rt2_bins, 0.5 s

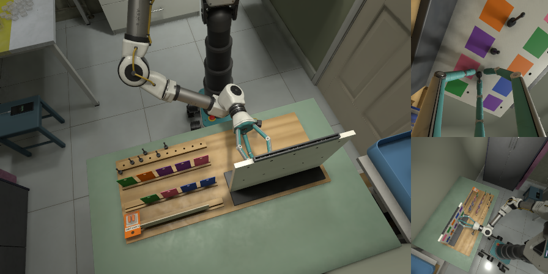R 609 37 134, 99 15 1, -1 0 100, 24, tips 0 -18 199, 16 9 199, -16 9 200. Base. Camera 851 -149 889, -44 3 -90, 13 99 -4

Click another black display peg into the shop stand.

0 94 123 128 128 135 126 221 128 128 128 128 128 128 128 128 128 128 128 128
